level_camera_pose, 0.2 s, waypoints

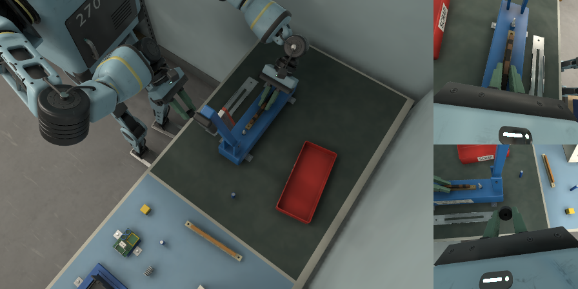R -117 879 469, 52 71 -47, -51 -18 -84, 26. L 125 984 546, -43 70 -57, -80 1 60, 15. Base. Camera 1055, -3 92 38, 100 4 0
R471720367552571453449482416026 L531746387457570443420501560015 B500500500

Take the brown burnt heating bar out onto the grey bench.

R471720367552571453449482416000 L531744387457570443420500560000
